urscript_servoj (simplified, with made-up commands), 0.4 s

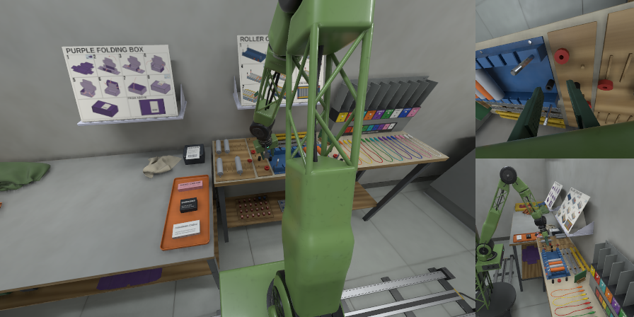R joints 1 23 134 -58 19 50, 644 -76 64, 20 -28 -94, -3 96 -29, 42. Torso joints 553. Base. Camera 23 182 627, 74 -11 -66, -15 -99 0
servoj([0.0154, 0.4013, 2.3381, -1.0075, 0.3352, 0.8711])
rq_move(152)
set_torso([0.553])
set_base([0.000, 0.000, 0.0000])

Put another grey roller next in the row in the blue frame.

servoj([-0.0578, 0.4124, 2.2795, -0.4463, 0.3817, 0.4415])
set_base([0.000, 0.000, 0.0001])
